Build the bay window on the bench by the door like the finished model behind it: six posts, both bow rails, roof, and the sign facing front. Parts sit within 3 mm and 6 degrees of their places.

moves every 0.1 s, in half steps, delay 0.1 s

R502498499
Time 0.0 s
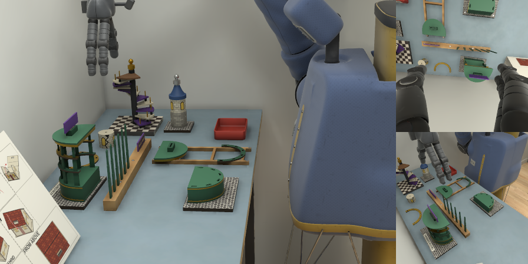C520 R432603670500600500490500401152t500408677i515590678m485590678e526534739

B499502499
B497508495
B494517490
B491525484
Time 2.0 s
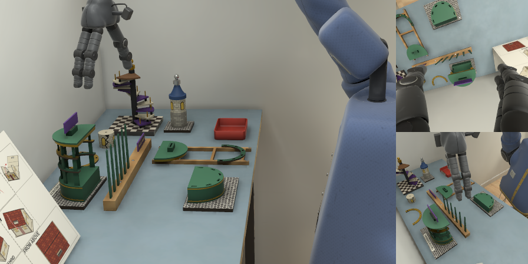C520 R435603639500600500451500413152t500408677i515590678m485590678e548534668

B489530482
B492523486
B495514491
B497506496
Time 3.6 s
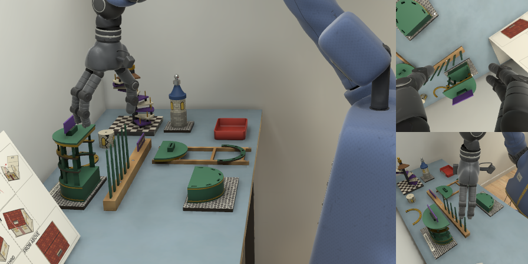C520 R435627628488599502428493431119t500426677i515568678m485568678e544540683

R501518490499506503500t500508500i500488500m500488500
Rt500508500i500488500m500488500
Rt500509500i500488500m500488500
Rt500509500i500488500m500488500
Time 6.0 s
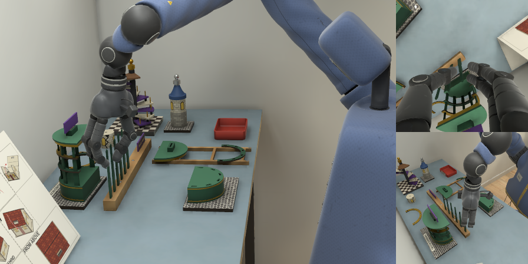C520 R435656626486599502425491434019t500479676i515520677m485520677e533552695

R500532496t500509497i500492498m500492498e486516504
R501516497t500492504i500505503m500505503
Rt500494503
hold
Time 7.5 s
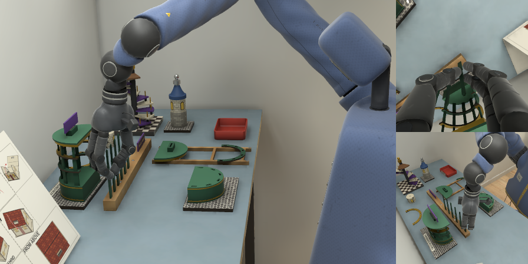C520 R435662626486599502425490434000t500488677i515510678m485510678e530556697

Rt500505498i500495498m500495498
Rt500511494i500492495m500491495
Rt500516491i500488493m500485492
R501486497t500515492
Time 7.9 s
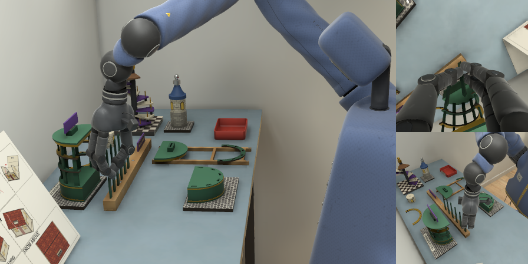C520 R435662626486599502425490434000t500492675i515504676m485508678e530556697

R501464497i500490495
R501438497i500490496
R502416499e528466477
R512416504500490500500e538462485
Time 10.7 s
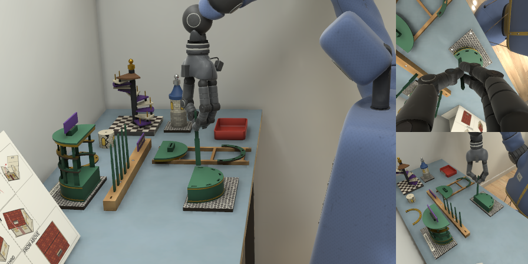C520 R490644656498599486564491424000t500493675i515503676m485507677e588541731

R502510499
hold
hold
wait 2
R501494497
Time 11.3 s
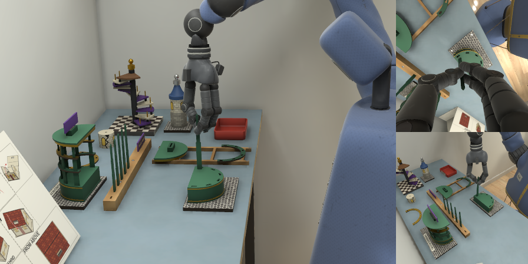C520 R491647657498599486566491426000t500493675i515503676m485507677e588542733

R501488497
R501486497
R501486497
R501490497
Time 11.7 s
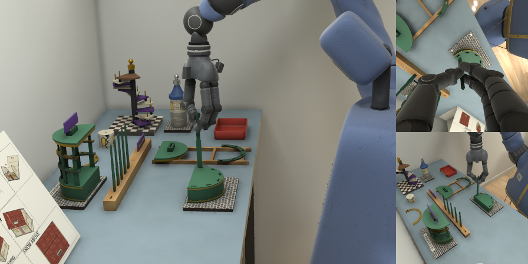C520 R491645657498599486566491426000t500493675i515503676m485507677e588542732

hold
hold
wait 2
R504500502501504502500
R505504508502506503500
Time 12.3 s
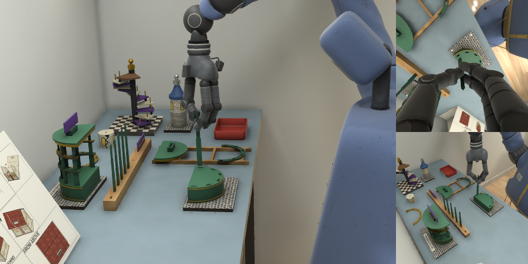C520 R491644657498599486566491425000t500493675i515503676m485507677e589542732

R505508508
R505512504501502502500e503504505
R502514499e500504504
R501514497
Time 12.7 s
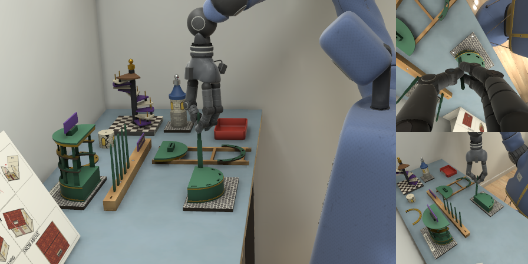C520 R492647659496599487564493423000t500493675i515503676m485507677e590542734

hold
R502502499
hold
R501498497
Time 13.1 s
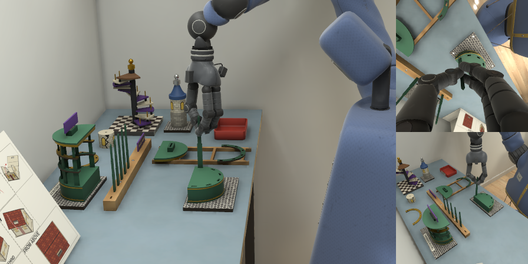C520 R492649659496599487564493423000t500493675i515503676m485507677e590543734

hold
Rm500484493
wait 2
R501514497
R501532497
R499536498
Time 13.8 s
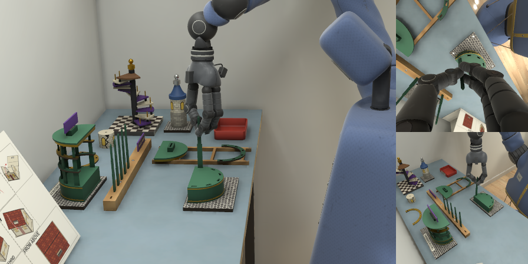C520 R492650659496599487564493423000t500493675i515503676m485507678e589543735

R501528497
R501516497500500500500
hold
hold
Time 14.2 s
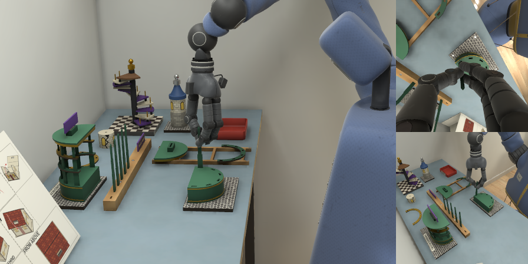C520 R492656659496599487564493423000t500493675i515503676m485507678e585546737

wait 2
Rt500507497i500495498m500492496
Rt500499500i500499500m500499500
Rt500499500i500501500m500501500
Rt500497500i500503500m500503500
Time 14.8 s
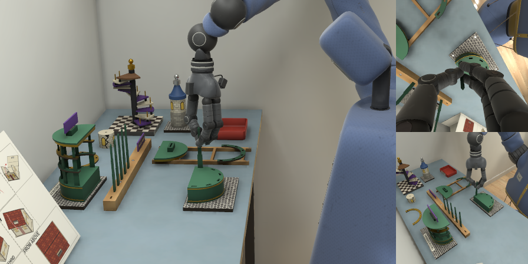C520 R492656659496599487564493423000t500492675i515503676m485507678e585546737

Rt500497500i500504500m500504500
Rt500491500i500510500m500509499
Rt500487500i500512501m500512499
Rt500492501i500511502m500508500
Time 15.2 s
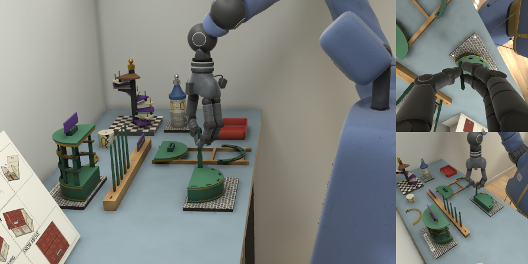C520 R492656659496599487564493423004t500485675i515510676m485514678e585546737

hold
Rm500500501
R501486497i500502500e508494495
R501466497e517486489
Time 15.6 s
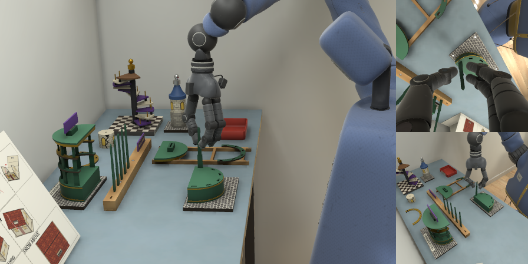C520 R492656659496599487564492423018t500479676i515518678m485520678e585546737

R501440494e525482487
R500418496e532478480
R492420495500506500500e523478476
R478438488500518500500e501484476
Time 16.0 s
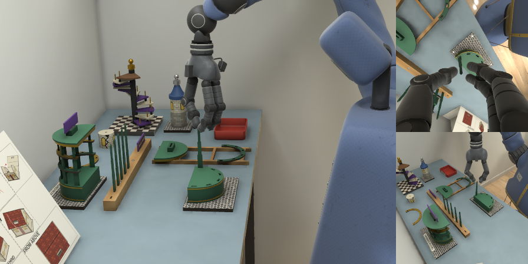C520 R491642659495599487563493423018t500479676i515519678m485520678e591542733

R463468483501528497500e476492477
R456490478501534497500e462500481
R455500477500536500500e458504489
R456504478501538502500e458506489
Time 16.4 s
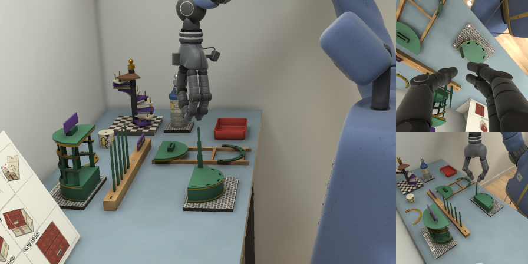C520 R485636656494599488548492413018t500479676i515519678m485520678e588539728

R457504480500538500500e456506487
R456504478500536500500
R456502478500536500500
R456502478499536503500
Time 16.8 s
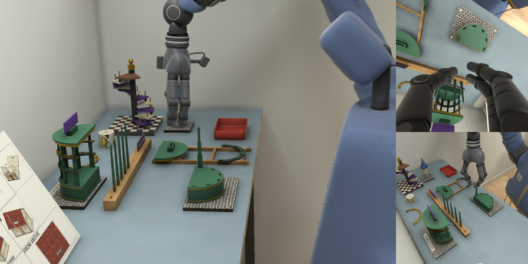C520 R473638651491599490518492402018t500479676i515520678m485519678e578540724

R456502478499536503500
R456504478500536500500
R454504479500536500500e459504472
R456504478500536500500
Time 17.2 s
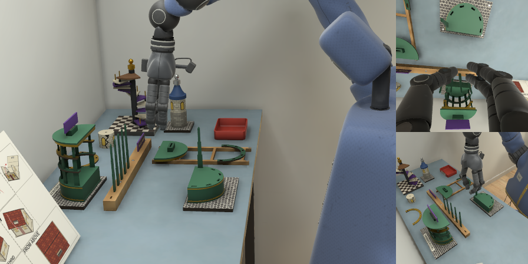C520 R464639648489599492494491401018t500479676i515519678m485519678e568542719

R456502478501536502500
R456504478501536502500
R456504478500536500500
R456502478500536500500
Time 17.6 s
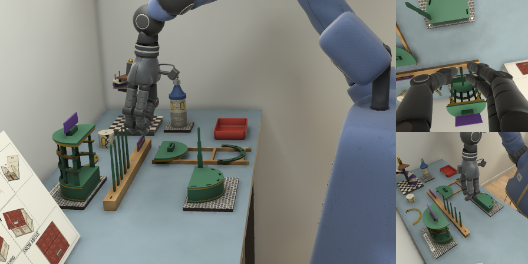C520 R453640643487599496464492407018t500479676i515520678m485519678e558543712

R456502478501536502500e458508467
R454502479501536502500e459510465
R454506479500536500500e456514464
R456510478500536500500e454518465
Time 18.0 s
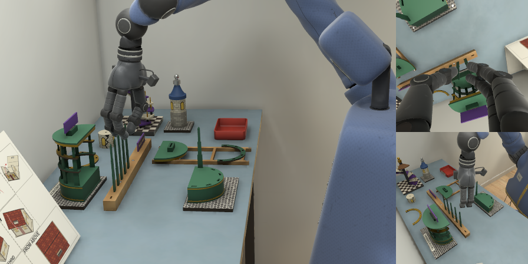C520 R443641639487599500440492421018t500479676i515520678m485519678e549545704

R462526481501530502500e457522477
R477548486501518502500e461528498
R490564492501510502500e464532514
R496572498e469534522
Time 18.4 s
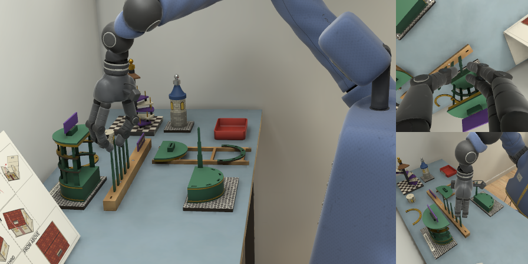C520 R436647636487599502426492433018t500479676i515520678m485519678e539549699

R502562499e476530522
R502546499e482524516
R502528496e488516510
Re493510507
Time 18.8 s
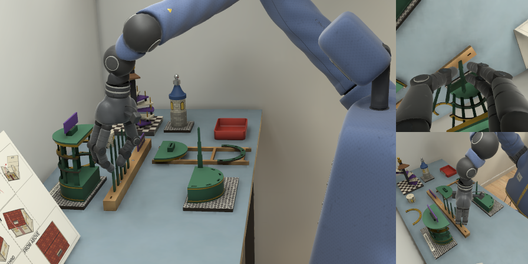C520 R436662636487599503425492434018t500479676i515520678m485519678e534555702

hold
hold
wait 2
Rt500504500i500496500m500494500
hold
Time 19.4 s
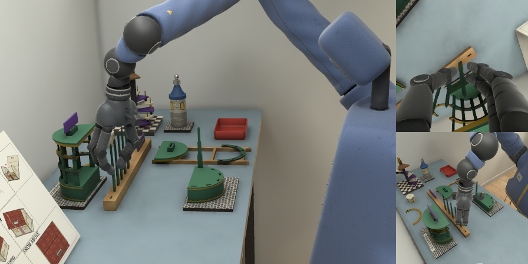C520 R436663636486599502425491434018t500479676i515519678m485519678e533556703

Rt500504500i500496500m500494499
Rt500504500i500495500m500494499
Rt500504500m500495500
Rt500504500i500495500m500496500
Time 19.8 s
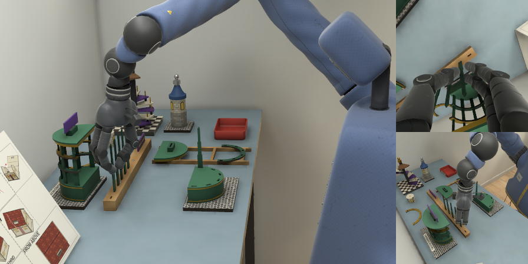C520 R436663636486599502425491434006t500485676i515514678m485512678e533556703

Rt500504500i500495500m500496500
Rt500504500i500495500
Rt500504500i500496500
Rt500505497i500496498m500495498
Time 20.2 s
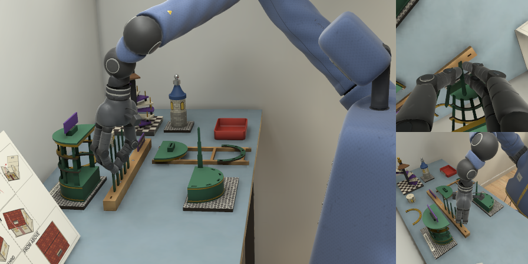C520 R436663636486599502425491434000t500489677i515509678m485508678e533556703

R501488497t500511494i500492496m500490495
R501466497t500516491i500489494m500485493
R501438497t500514493e522476486
R502416499i500491496m500485494e529466479
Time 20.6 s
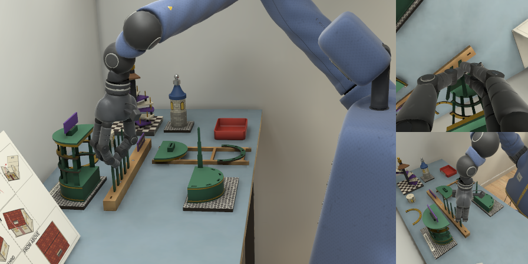C520 R436659636486599502425491434000t500492674i515504676m485507677e534554702

R518416503500492500500t500513494m500485493e541464490
R549438510500480500500e554468518
R572466516499470498500e560478543
R581484520499466498500
